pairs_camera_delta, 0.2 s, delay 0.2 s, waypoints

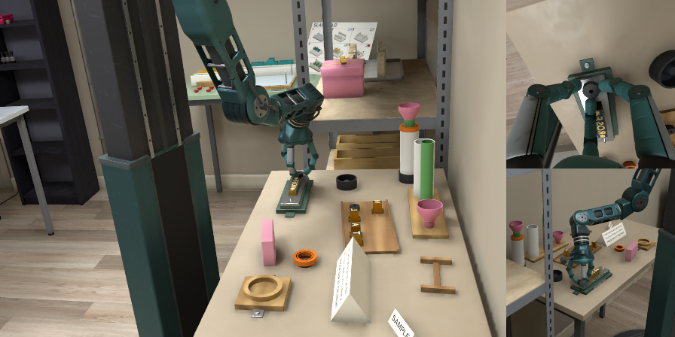R 133 8 1581, 11 93 36, 57 24 -78, 29, tips 0 -24 152, 20 11 152, -18 11 151. Base. Camera 647, -10 -93 -36

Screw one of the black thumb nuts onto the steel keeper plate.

position x=+2 y=+2 z=+1 rotation rx=-5.4 ry=-48.9 rz=-19.1 grip=-5 thumb thumb_x=+0 thumb_y=+5 thumb_z=+0 index index_x=-2 index_y=-2 index_z=+1 middle middle_x=+2 middle_y=-1 middle_z=+1 | base forward=+0 left=+0 turn_left=+0.0
